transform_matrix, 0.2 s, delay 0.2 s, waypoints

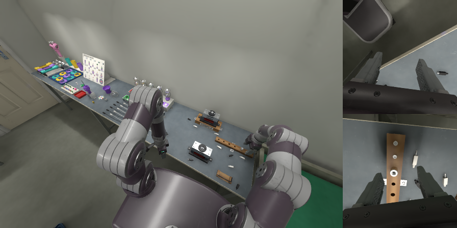R 547 -331 84, -2 1 -100, -99 -14 1, 68. L 272 209 129, 0 0 -100, 76 65 0, 70. Base. Camera 15 30 867, 60 26 -76, 39 -92 0
right matrix: 0.140 -0.990 -0.015 0.547 -0.990 -0.140 0.010 -0.331 -0.012 0.014 -1.000 0.084; gripper: 0.068
left matrix: -0.655 0.756 0.003 0.272 0.756 0.655 -0.003 0.209 -0.004 0.000 -1.000 0.129; gripper: 0.070
base: 0.000 0.000 0.000

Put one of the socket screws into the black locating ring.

right matrix: 0.132 -0.991 -0.013 0.559 -0.991 -0.132 0.003 -0.359 -0.005 0.012 -1.000 0.065
left matrix: -0.645 0.764 0.000 0.272 0.764 0.645 -0.001 0.209 0.000 -0.001 -1.000 0.129
